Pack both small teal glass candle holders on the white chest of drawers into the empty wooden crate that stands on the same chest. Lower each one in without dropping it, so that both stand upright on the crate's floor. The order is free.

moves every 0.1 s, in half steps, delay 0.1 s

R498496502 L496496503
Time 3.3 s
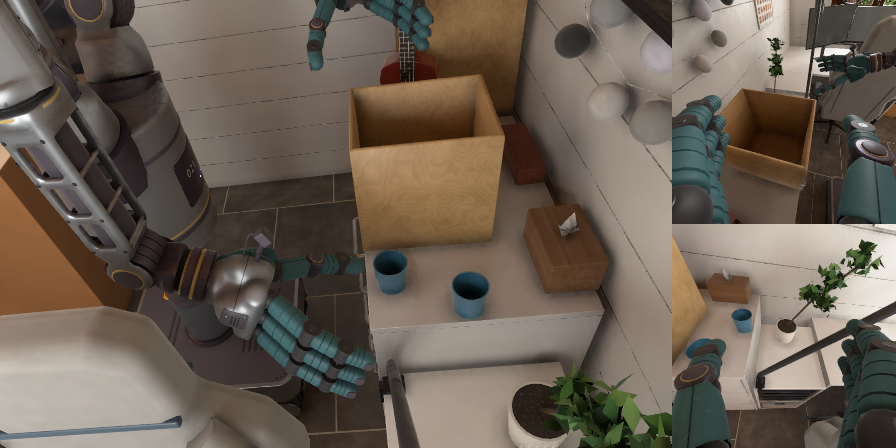C545 R485670367590543492498486401202t500381732i537616735m500616735r463616735e397522379 L503619498524541412403503475202t500620732i537383734m500383734r463383734e406502592

R500496510500500502500t500506500i500494500m500494500r500494500 L489496508
R503494520499498504500t500511500i500489500m500489500r500489500 L474496516
R505492530499496506500t500511500i500489500m500489500r500489500 L459496525
R507492533500494510500t500509499i500489499m500489499r500489499 L450498530
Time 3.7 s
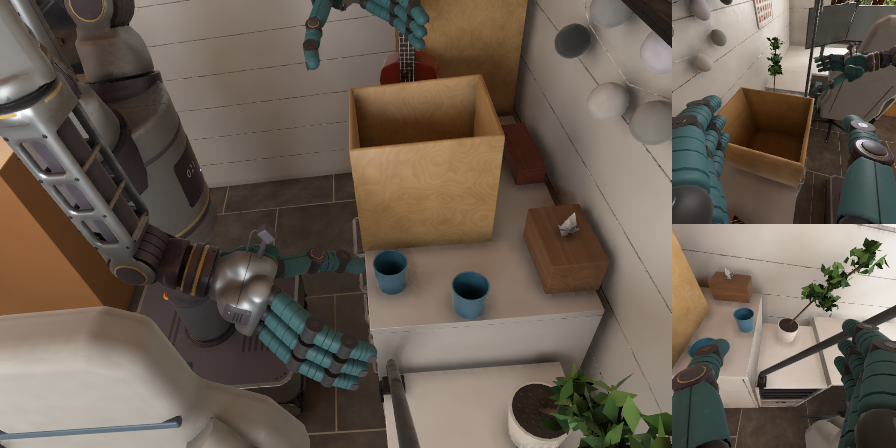C545 R486670370589544493499486401189t500389733i537607735m500607735r463607735e397521380 L500619500524541412403503475202t500620732i537383734m500383734r463383734e405501592

R507494533502492512500t500507499i500489499m500489499r500489499 L443496536
R509496533504490514500t500506500i500489500m500489500r500489500 L435498539
R511496533507490515500t500507500i500488500m500488500r500488500 L430498542
R511496533505488517500t500508500i500487500m500487500r500487500 L426498542
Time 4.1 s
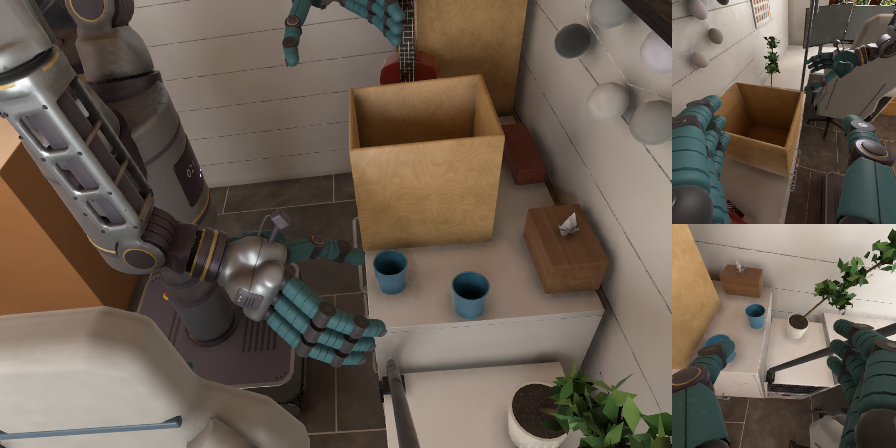C545 R488670377585552499506488401167t500398732i537593734m500593734r463593734e395516384 L488619507525540412403504474202t500620732i537383734m500383734r463383734e396497596

R514496536505486517500t500508500i500488500m500488500r500488500 L430498542
R515498540503484520500t500509499i500488500m500488500r500488500 L435498537
R517500542501484520500t500509499i500488500m500488500r500488500 L445498533
R519502543499484520500t500510500i500488500m500488500r500488500 L452498528
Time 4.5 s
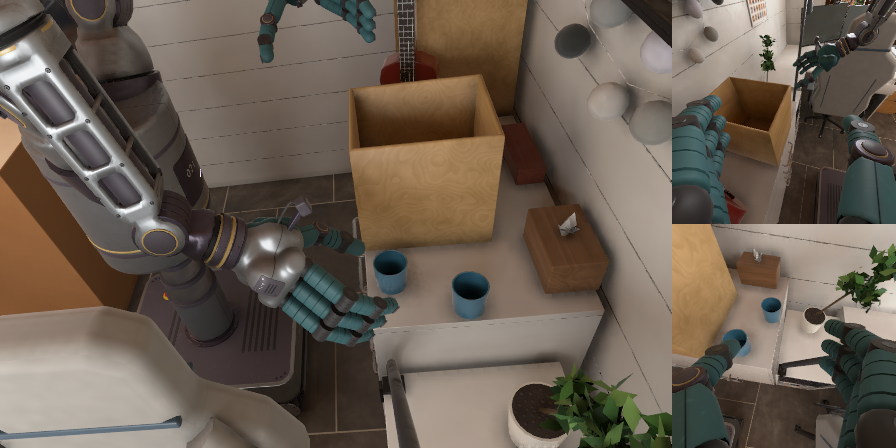C545 R491671385577563510518493402141t500408732i537577734m500577734r463577734e393511388 L473619515526540412404504474202t500620732i537383734m500383734r463383734e386494600

R518504546499484520500t500511500i500488500m500488500r500488500 L459498525
R518504546497484521500t500512500i500488500m500488500r500488500 L465498520
R518504546495484521500t500512500i500495500m500495500r500495500 L476498514
R519506545495484521500t500512500i500495500m500495500r500495500 L489498508
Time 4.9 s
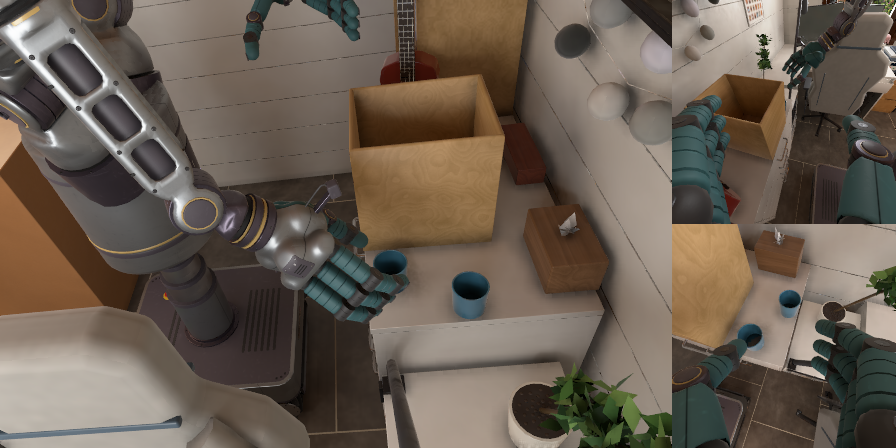C545 R495673394565573518530496405114t500421732i537563734m500563734r463563734e393508392 L465619519525540412403504474202t500620732i537383734m500383734r463383734e379492601

R520508545493484519500t500511500
R518512546493484519500t500512500
R516512546491484518500t500502500i500498500m500498500r500498500
R513514542489486518500t500507500i500495500m500495500r500495500
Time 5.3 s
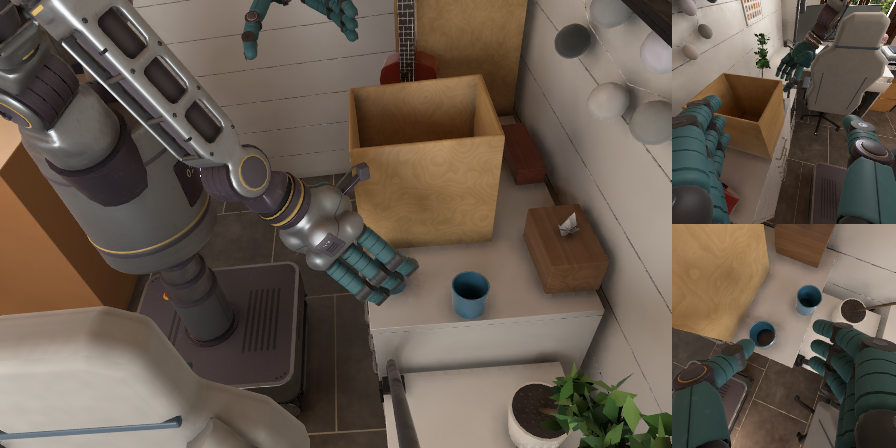C545 R499677404552583521542497409097t500434732i537560734m500560734r463560734e398508396 L465619520524541412403503475202t500620732i537383734m500383734r463383734e379492601

R511516543488488516500t500503500i500500501m500500501r500500501e559500561
R511516541488490516500t500506500i500498500m500498500r500498500e559504565 L496496503
R508520535488490514500t500501500i500502500m500502500r500502500
R505520532488492514500
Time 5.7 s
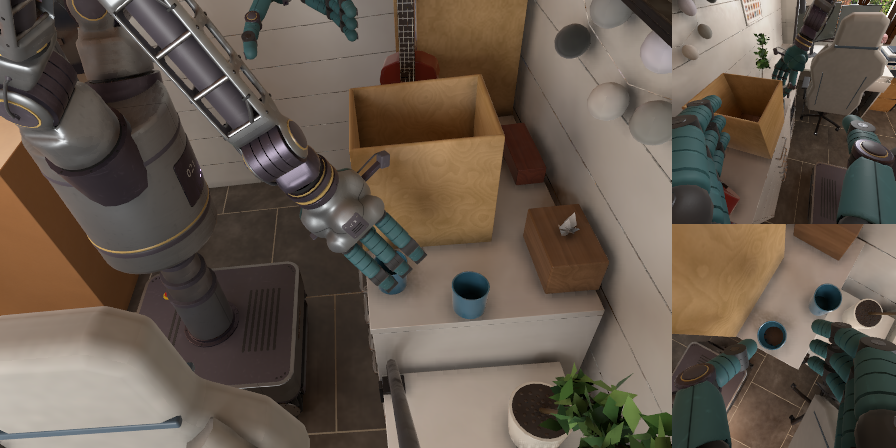C545 R502681412540590519550496414091t500438732i537558735m500558735r463558735e408508407 L465619520524541412403503475202t500620732i537383734m500383734r463383734e379492601

R505520530488494512500
R504520528489494510500
R502524522489494510500
R501526518491494509500
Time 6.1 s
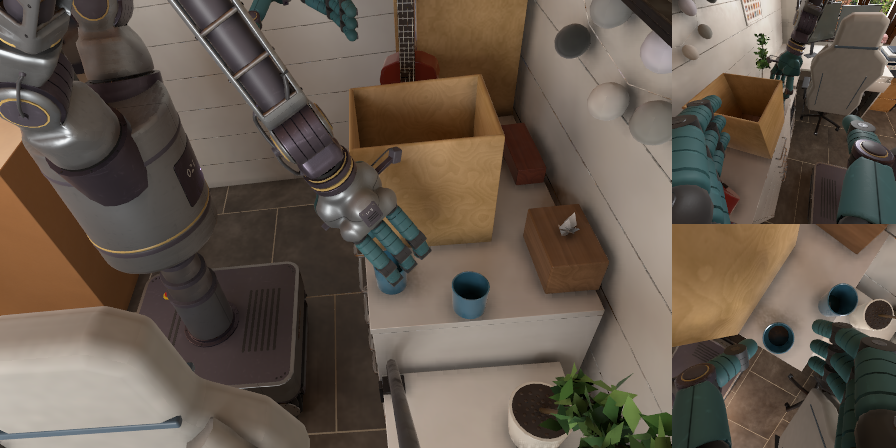C545 R503686418531594514555494417093t500438732i537559735m500559735r463559735e418509422 L465619520524541412403503475202t500620732i537383734m500383734r463383734e379492601

R500524514495496507500
R497524509497498507500
R496516501
R500504500
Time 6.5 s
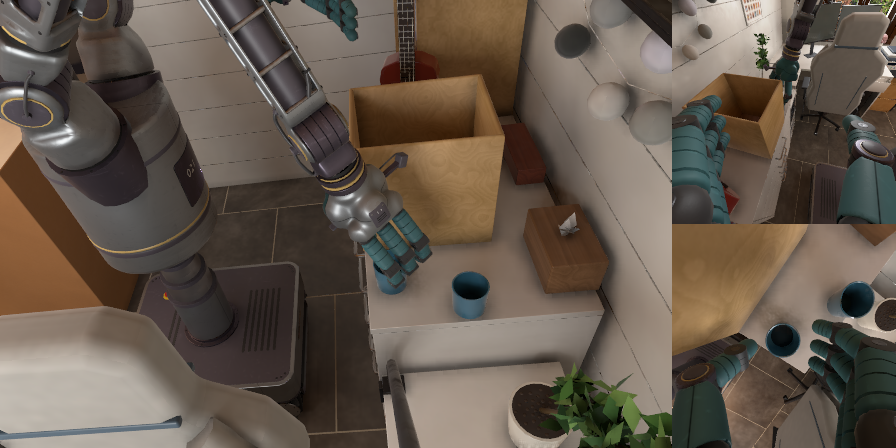C545 R503692420525596512557495418093t500438732i537559735m500559735r463559735e426513430 L465619520524541412403503475202t500620732i537383734m500383734r463383734e379492601

hold
hold
hold
hold
R496496501
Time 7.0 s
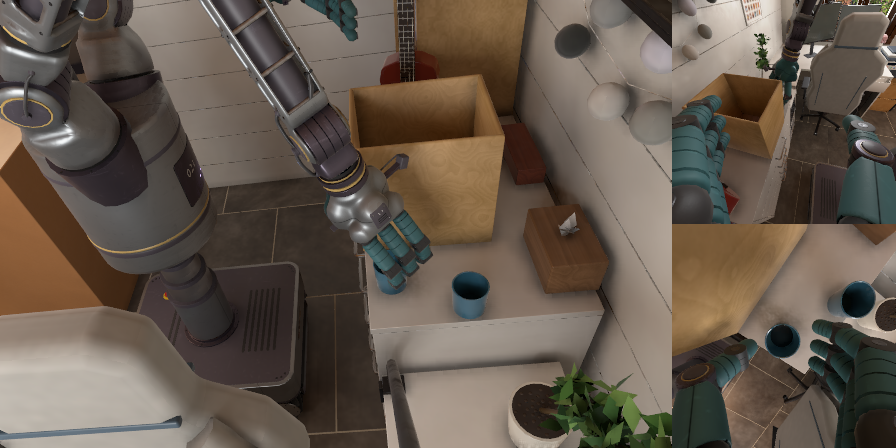C545 R503692420525596511557495418093t500438732i537559735m500559735r463559735e427513431 L465619520524540412403503475202t500620732i537383734m500383734r463383734e379492601

R496494501 L496494501
R496494501
hold
hold
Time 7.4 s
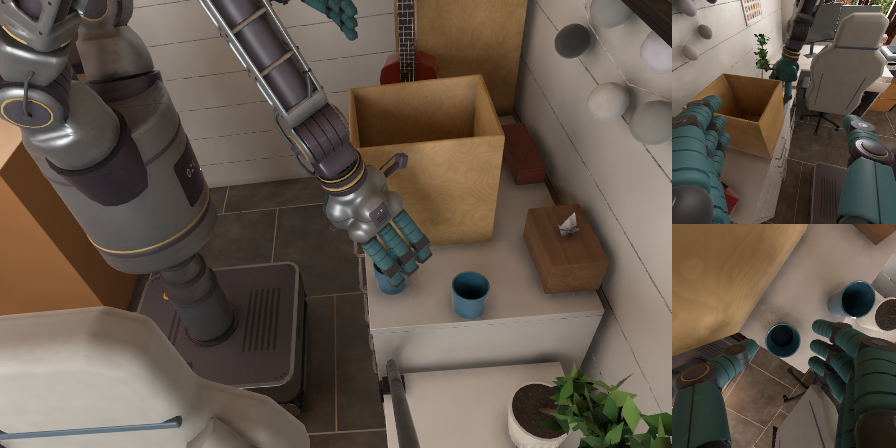C545 R503692420525596511557495418093t500438732i537559735m500559735r463559735e426513431 L465618520524541412403503475202t500620732i537383734m500383734r463383734e378492601

hold
R500506502500502500500t500499500i500501500m500501500r500501500
R502514502
R502522502
R500526500t500503500i500497500m500497500r500497500
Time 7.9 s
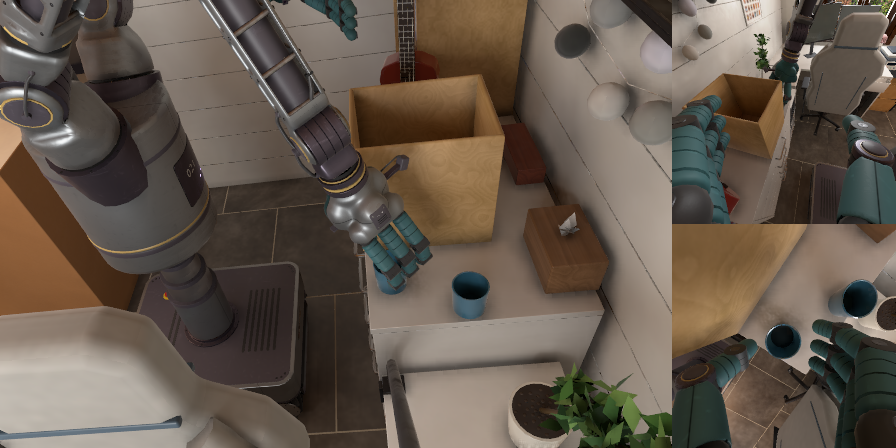C545 R503694420525596511557495418093t500438732i537559735m500559735r463559735e428514431 L465618520524540412403503475202t500620732i537383734m500383734r463383734e378492601

R496528499t500505500i500495500m500495500r500495500
R496528499i500495500m500495500r500495500 L496498499
R496526499t500505500i500495500m500495500r500495500
R498524500t500502500i500499500m500499500r500499500
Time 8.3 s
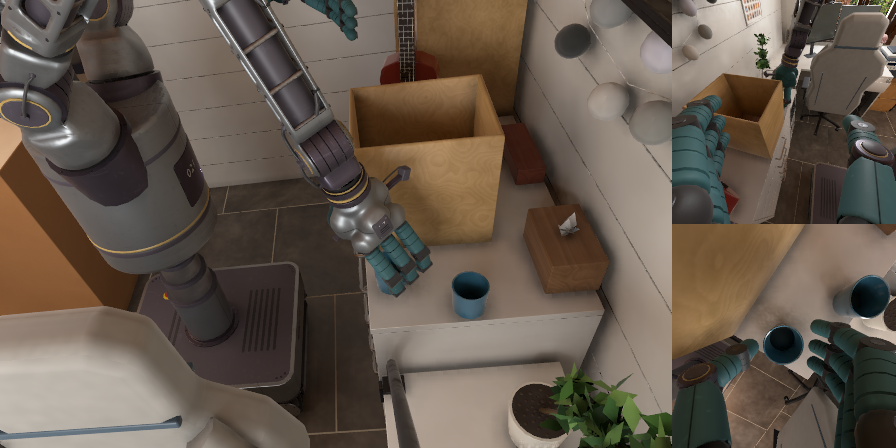C545 R503700420525596511557495418086t500441732i537556735m500556735r463556735e431519428 L465618520524540412403503475202t500620732i537383734m500383734r463383734e378492601

R498520500t500508498i500496499m500496499r500496499
R498516500t500501500i500499500m500499500r500499500
R498512500t500506500i500496500m500496500r500496500
R498508500t500499500i500500501m500500501r500500501
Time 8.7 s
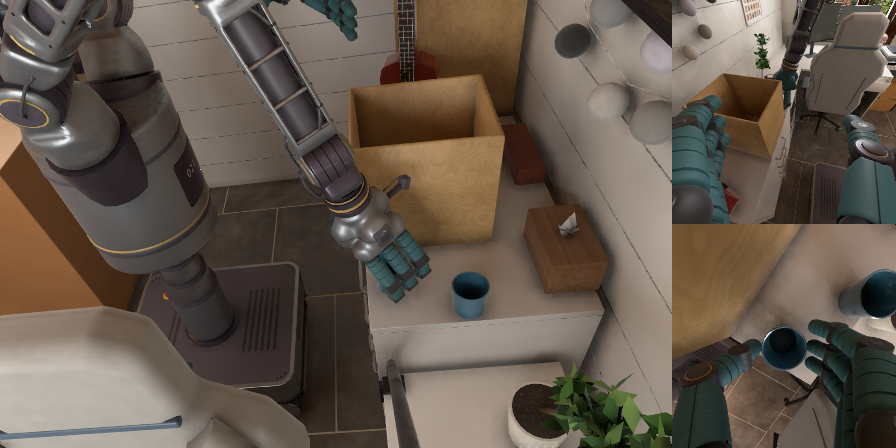C545 R503706420525596511557495418078t500446731i537552734m500552734r463552734e433523424 L465618520524541412403503475202t500620732i537383734m500383734r463383734e378492601

R498504500t500499500
Ri500501500m500501500r500501500
R498496500
Rt500502501i500496500m500496500r500496500
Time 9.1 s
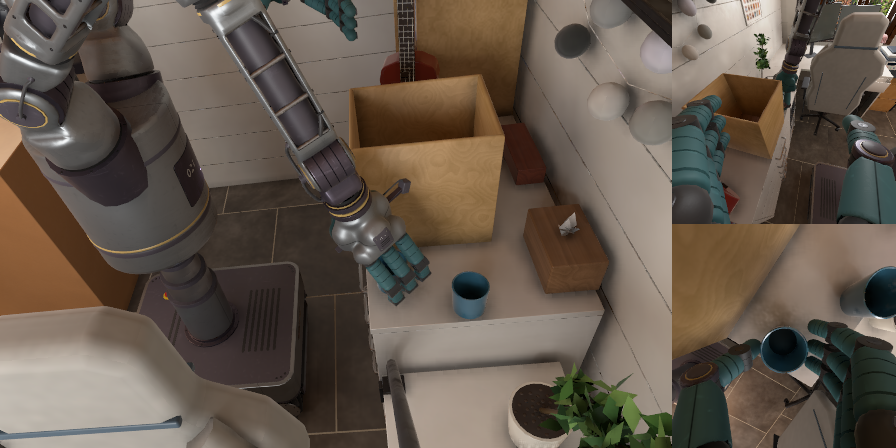C545 R503708420525596511557495418078t500446731i537552735m500552735r463552735e434524423 L465618520524541412403503475202t500620732i537383734m500383734r463383734e378492601

Rt500508501i500491500m500491500r500491500
Rt500501500i500499500m500499500r500499500
Rt500507499i500497499m500497499r500497499
Rt500513497i500494499m500493499r500494499
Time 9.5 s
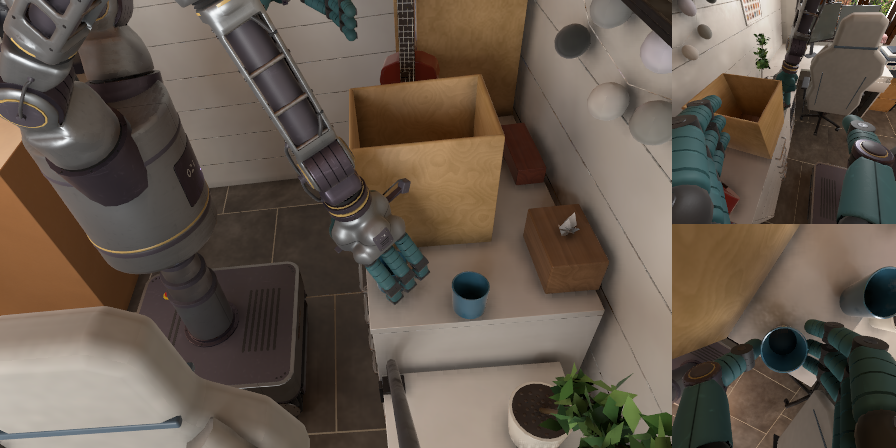C545 R503707420525596511557495418068t500450732i537546735m500546735r463546735e433524422 L465618520524540412403503475202t500620732i537383734m500383734r463383734e378492601

Rt500521495i500488498m500488498r500488498
Rt500519495m500488498
Rt500518496i500492499m500483497r500492499
Rt500515497i500495499m500480496
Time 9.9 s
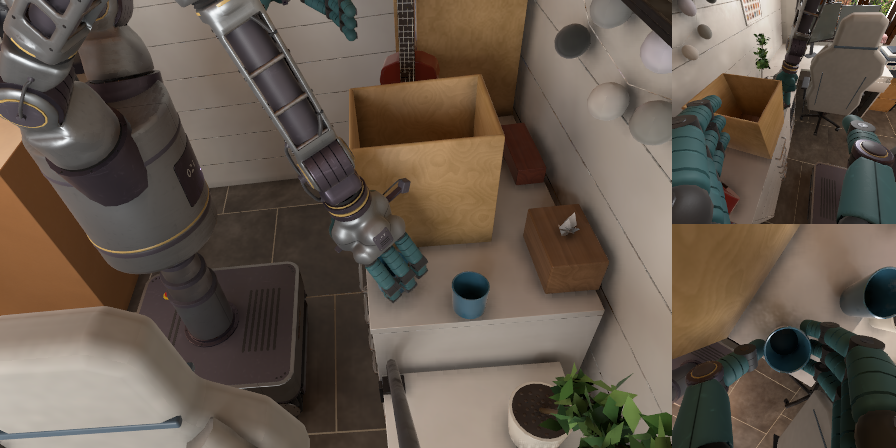C545 R503707420526596511557495418064t500457730i537538733m500549735r463537733e433524422 L465618520524540412403503475202t500620732i537383734m500383734r463383734e378492601

Rt500513498m500482497r500498500 L498496500
Rt500511498i500497500m500485498r500501501
R498496500t500508498i500499500m500486498r500503501
R498486500t500506498i500501500m500487498
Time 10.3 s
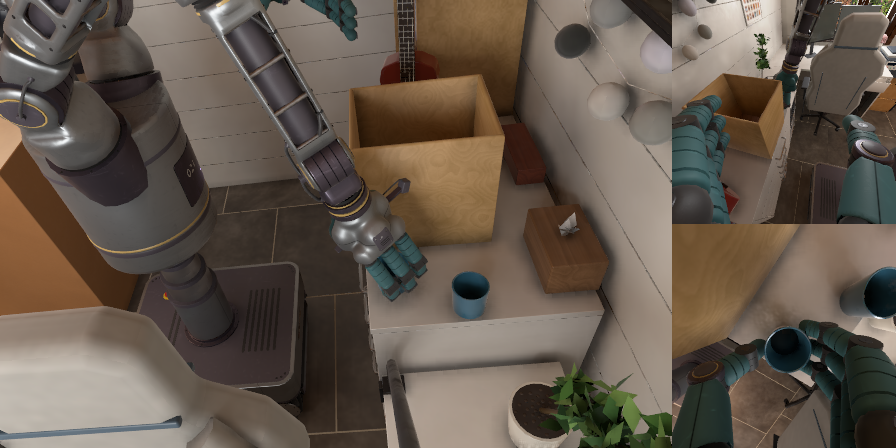C545 R503707420526596511557494418064t500457731i537537733m500549735r463534733e433524422 L465618520524540412403503475202t500620732i537383734m500383734r463383734e378492601

R498474500t500505499m500488498r500503500
R500460498t500504499i500501500r500503500
R497452496500498500500m500487497
R499444496r500501500
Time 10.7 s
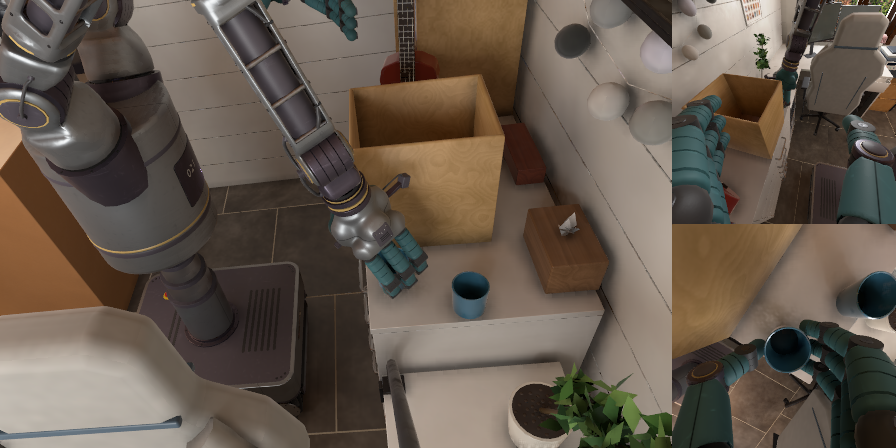C545 R503703420526596511557494418065t500456731i537538733m500549736r463537734e431521424 L465618520524541412403503476202t500620732i537383734m500383734r463383734e378492601

R501436494500498502500t500507499m500487498r500499500
R505426493500496502500t500509498i500499500m500487498
R509416491
R511406490500494500500m500487497r500499500e473464545
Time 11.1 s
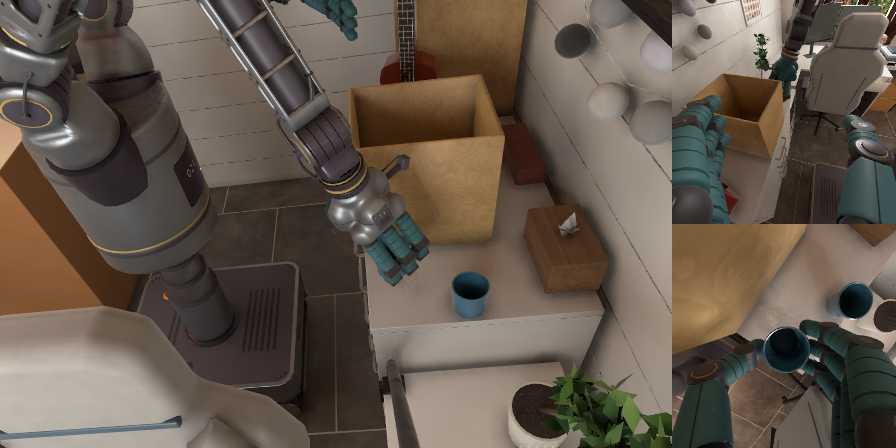C545 R504690419526596512558495419064t500455732i537538733m500548735r463538734e426513430 L465618520524540412403503476202t500620732i537383734m500383734r463383734e378492601

R515398492500494500500i500499500e471464545
R518390499498492502500e468464542
R519388507498492502500t500508498e466466540
R521386515498492502500m500488498
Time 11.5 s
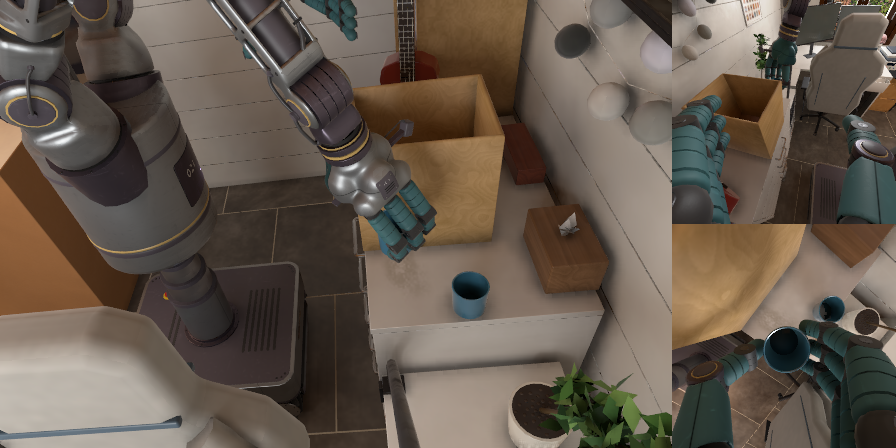C545 R507669417526596514562495422064t500455732i537537733m500548735r463537733e417503437 L465618520524540412403503476202t500620732i537383734m500383734r463383734e378492601

R520388521500492502500
R523388531500492502500
R522394539498492502500i500501500r500501500
R524398549498492500500t500507499
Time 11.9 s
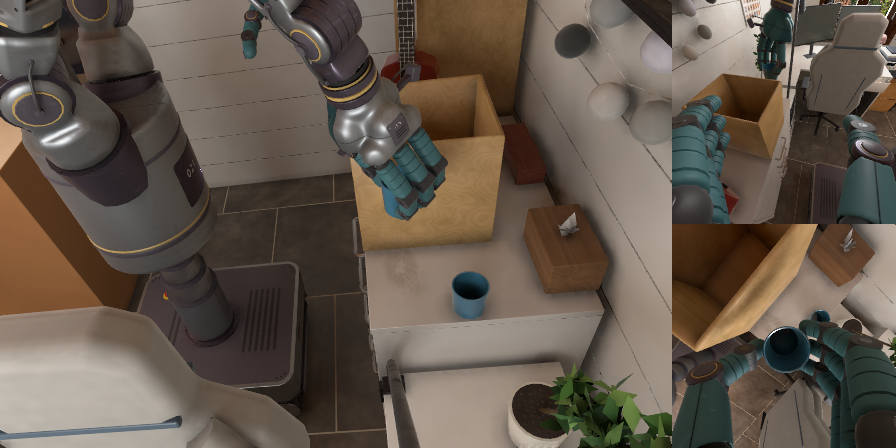C545 R511646421525596515566495425064t500455732i537537733m500548735r463537733e407496442 L465618520523540412403503476202t500620732i537383734m500383734r463383734e378492601

R524406561500492500500
R525422577500492502500e495492541
R523440593500492502500e504498552
R523466608500492502500
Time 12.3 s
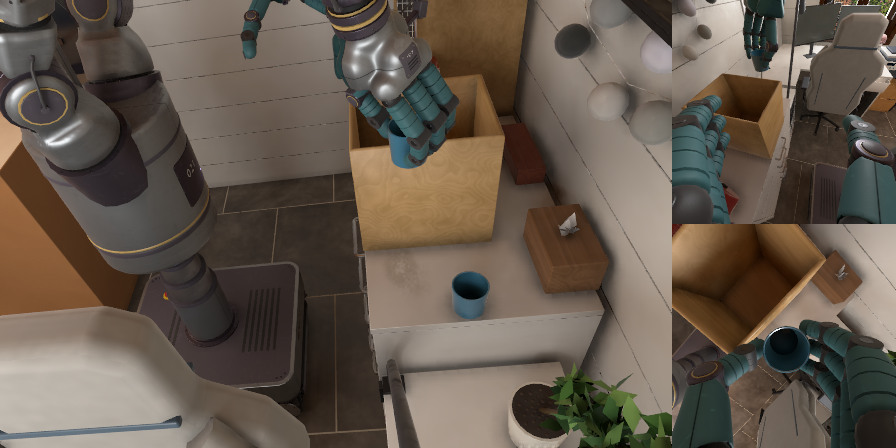C545 R516627433524596515570494428064t500455732i537538733m500548735r463538734e401491449 L465618520524540412403503476202t500620732i537383734m500383734r463383734e378492601

R522486610500492500500
R517502607500494500500
R514506601502494500500
R510510589
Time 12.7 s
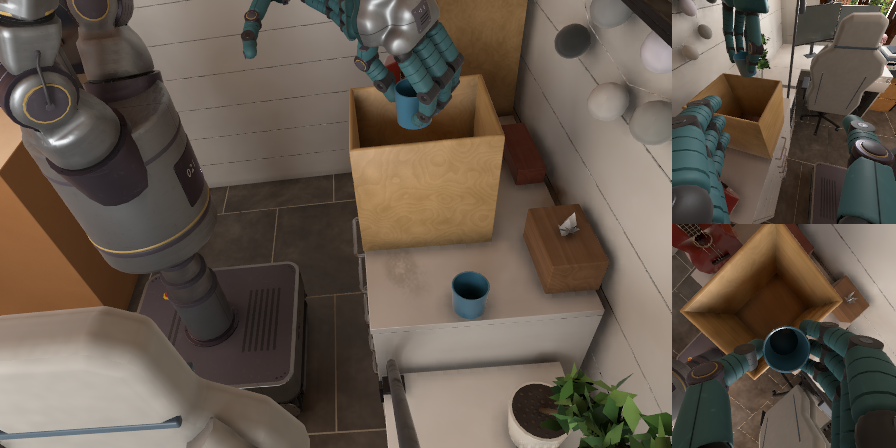C545 R521624456522596516573494432064t500455732i537538734m500548735r463538734e402492460 L465618520524540412403503475202t500620732i537383734m500383734r463383734e378492601

R510510577
R507510566502498498500e514512538
R505506558
R504504548
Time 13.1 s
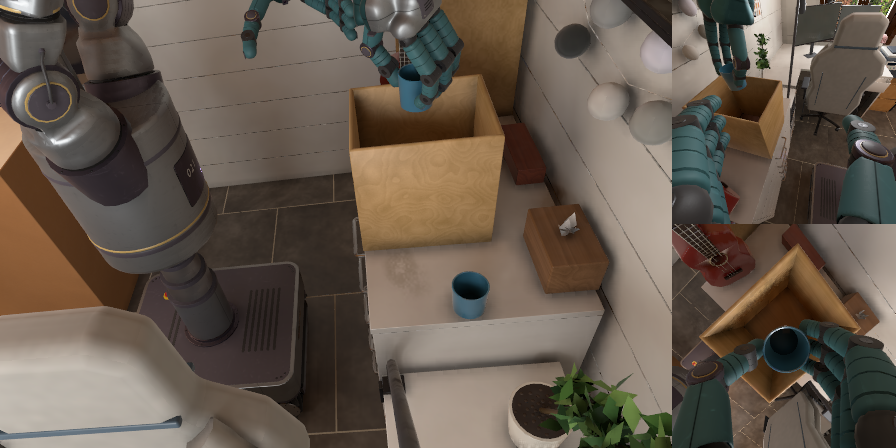C545 R524626473521596516574495433064t500455732i537538734m500548735r463538734e405494469 L465618520524540412403503475202t500620732i537383734m500383734r463383734e378492601

R504504536
R501502520
hold
hold
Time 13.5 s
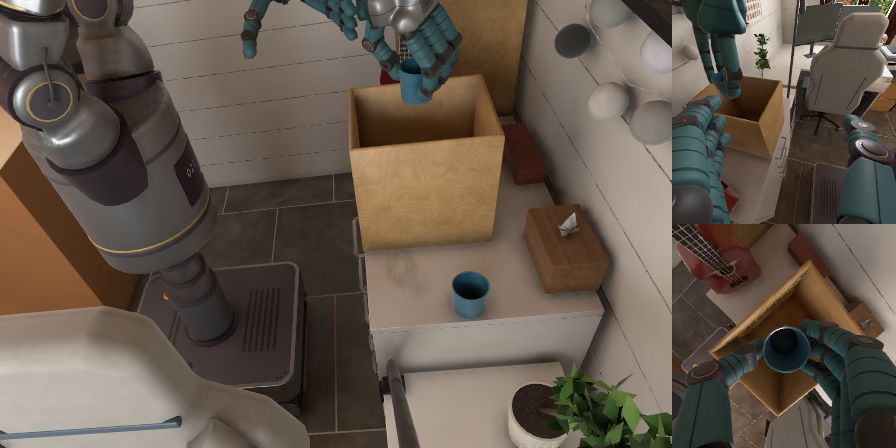C545 R525628482522596516575494434064t500455732i537538734m500548735r463538734e406495473 L465618521524540412403503475202t500620732i537383734m500383734r463383734e378492601

hold
hold
hold
R497494496
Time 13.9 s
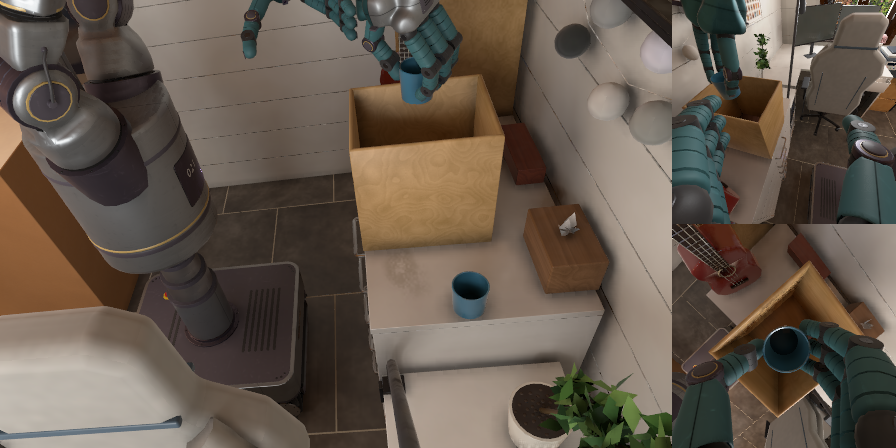C545 R525628482522596517575495434064t500455732i537538734m500548735r463538734e406495473 L465618520524540412403503475202t500620732i537383734m500383734r463383734e378492601

hold
hold
hold
R496512499
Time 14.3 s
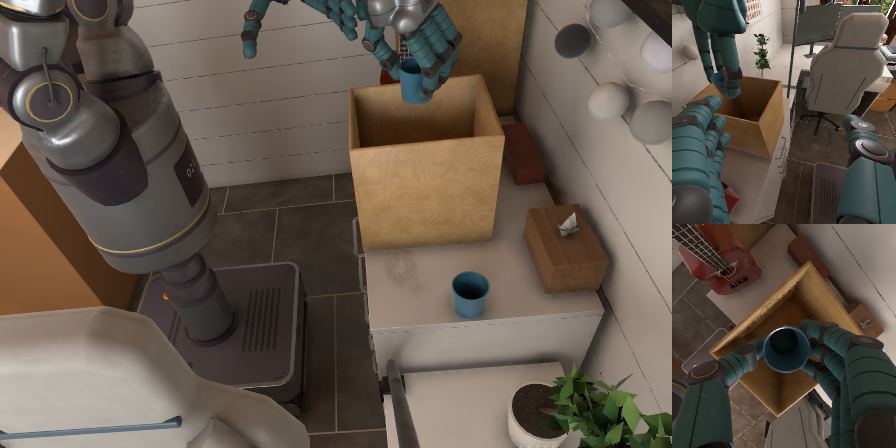C545 R525628482522596517575495434064t500455732i537538734m500548735r463538734e406495472 L465618520524540412403503475202t500620732i537383734m500383734r463383734e378492601

R496530501
R498546500
R500554498
R496566499
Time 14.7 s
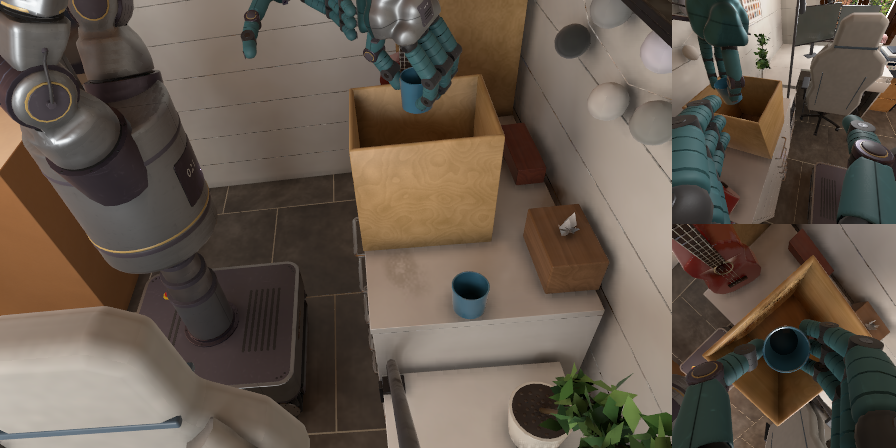C545 R525635482522596517575495434064t500455732i537538734m500548735r463538734e408497473 L465618520524540412403503475202t500620732i537383734m500383734r463383734e378492601

R496576499
R495586497
R495592495e549538504
R497592496
